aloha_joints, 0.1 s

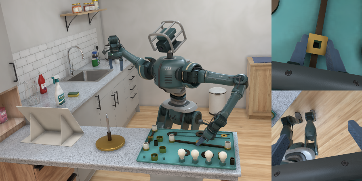R joints 154 55 -115 108 -48 108 -128, 330 -262 437, 0 0 -100, 0 -100 0, 110. L joints 93 105 -129 106 -53 48 -95, 278 412 21, 23 -58 -78, -93 -38 0, 32. Torso joints 425. Base. Camera 1594 1310 920, -64 -70 -32, -72 69 -9
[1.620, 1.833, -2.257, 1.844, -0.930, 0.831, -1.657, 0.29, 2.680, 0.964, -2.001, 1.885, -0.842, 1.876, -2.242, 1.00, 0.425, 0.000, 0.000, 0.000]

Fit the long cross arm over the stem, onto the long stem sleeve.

[1.602, 1.859, -2.172, 1.899, -0.979, 0.868, -1.571, 0.19, 2.681, 0.967, -2.001, 1.887, -0.843, 1.877, -2.242, 1.00, 0.425, 0.000, 0.000, 0.000]
